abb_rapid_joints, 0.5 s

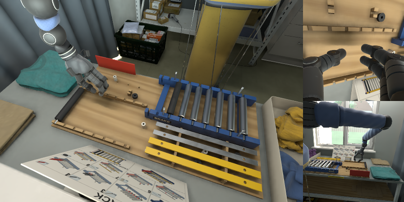R joints 98 67 -122 87 -56 21 27, 729 -571 120, 4 34 -94, 7 94 34, 32, tips 0 -28 176, 15 27 178, -15 27 178. Torso joints 823. Base. Camera 1105 -225 653, -57 -14 -81, -24 97 0
MoveAbsJ [97.6,67.0,-121.9,87.3,-55.9,21.2,27.0], vmax, fine, tool0;
g_MoveTo 32.5;
Set_thumb [0.0,-28.4,176.0];
Set_index [15.2,26.5,177.7];
Set_middle [-15.2,26.7,177.9];
Set_torso [823.3];
Set_base [0.0,0.0,0.0];

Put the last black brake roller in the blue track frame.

MoveAbsJ [96.5,64.1,-122.4,69.4,-61.0,29.9,12.8], vmax, fine, tool0;
g_MoveTo 32.2;
Set_thumb [0.0,-28.5,176.0];
Set_index [15.2,26.7,177.7];
Set_middle [-15.2,26.8,177.8];
Set_torso [822.0];
Set_base [0.1,0.0,0.0];
